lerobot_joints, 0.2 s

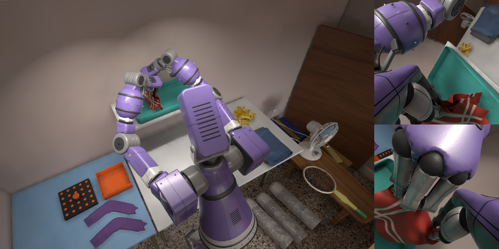R joints 117 12 -48 48 76 -80 -54, 667 -44 545, 50 -6 -86, 21 98 5, 0, tips 15 38 126, 21 52 126, 2 52 127, -13 48 122. L joints 112 12 -45 70 81 -87 -48, 572 -31 543, 49 -6 -87, 7 100 -2, 1, tips 14 -34 125, 21 -49 125, 4 -50 127, -12 -47 122. Torso joints 488. Base. Camera -337 351 1329, 57 -36 -74, -57 -82 -3
{"right_j1.pos": 117.5, "right_j2.pos": 11.9, "right_j3.pos": -47.9, "right_j4.pos": 48.3, "right_j5.pos": 75.7, "right_j6.pos": -80.2, "right_j7.pos": -53.5, "right_grip.pos": 0, "right_thumb_x.pos": 14.7, "right_thumb_y.pos": 37.6, "right_thumb_z.pos": 125.6, "right_index_x.pos": 21.4, "right_index_y.pos": 52.1, "right_index_z.pos": 126.2, "right_middle_x.pos": 1.8, "right_middle_y.pos": 52.2, "right_middle_z.pos": 127.0, "right_ring_x.pos": -12.6, "right_ring_y.pos": 47.5, "right_ring_z.pos": 122.0, "left_j1.pos": 112.3, "left_j2.pos": 12.1, "left_j3.pos": -44.9, "left_j4.pos": 70.5, "left_j5.pos": 81.3, "left_j6.pos": -87.2, "left_j7.pos": -47.8, "left_grip.pos": 1, "left_thumb_x.pos": 14.2, "left_thumb_y.pos": -33.8, "left_thumb_z.pos": 125.3, "left_index_x.pos": 21.4, "left_index_y.pos": -49.2, "left_index_z.pos": 125.3, "left_middle_x.pos": 3.6, "left_middle_y.pos": -49.7, "left_middle_z.pos": 127.3, "left_ring_x.pos": -12.0, "left_ring_y.pos": -47.1, "left_ring_z.pos": 121.7, "t1.pos": 488.1, "forward.pos": 0.0, "left.pos": 0.0, "turn_left.pos": 0.0}

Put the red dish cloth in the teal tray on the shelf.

{"right_j1.pos": 116.5, "right_j2.pos": 14.6, "right_j3.pos": -46.8, "right_j4.pos": 50.0, "right_j5.pos": 76.7, "right_j6.pos": -82.0, "right_j7.pos": -54.3, "right_grip.pos": 0, "right_thumb_x.pos": 20.9, "right_thumb_y.pos": 81.5, "right_thumb_z.pos": 101.6, "right_index_x.pos": 18.5, "right_index_y.pos": 26.6, "right_index_z.pos": 113.0, "right_middle_x.pos": 5.0, "right_middle_y.pos": 37.0, "right_middle_z.pos": 118.5, "right_ring_x.pos": -12.6, "right_ring_y.pos": 47.4, "right_ring_z.pos": 122.0, "left_j1.pos": 112.8, "left_j2.pos": 9.2, "left_j3.pos": -45.8, "left_j4.pos": 69.1, "left_j5.pos": 80.3, "left_j6.pos": -86.4, "left_j7.pos": -46.1, "left_grip.pos": 0, "left_thumb_x.pos": 20.9, "left_thumb_y.pos": -76.7, "left_thumb_z.pos": 103.1, "left_index_x.pos": 18.0, "left_index_y.pos": -25.9, "left_index_z.pos": 113.0, "left_middle_x.pos": 5.6, "left_middle_y.pos": -35.6, "left_middle_z.pos": 118.5, "left_ring_x.pos": -11.6, "left_ring_y.pos": -42.4, "left_ring_z.pos": 119.5, "t1.pos": 488.1, "forward.pos": -0.1, "left.pos": 0.0, "turn_left.pos": 0.0}
